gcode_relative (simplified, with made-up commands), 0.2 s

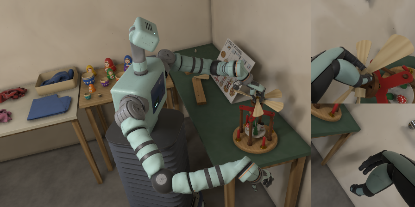R 574 -273 942, 0 0 -100, 72 70 0, 35, tips 12 15 104, 18 63 106, 4 63 105. L 538 128 1070, 2 3 -100, -100 -7 -2, 1, tips 13 -30 104, 13 -50 105, 6 -38 52. Base. Camera 548 -1029 1897, -35 74 -57, 93 32 -16

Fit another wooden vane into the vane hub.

T1 G91 G1 X0.0 Y0.3 Z0.1 A0.0 B0.0 C0.0 S35.1
T2 G91 G1 X-0.9 Y-0.2 Z0.2 A-0.4 B-2.2 C0.0 S0.0
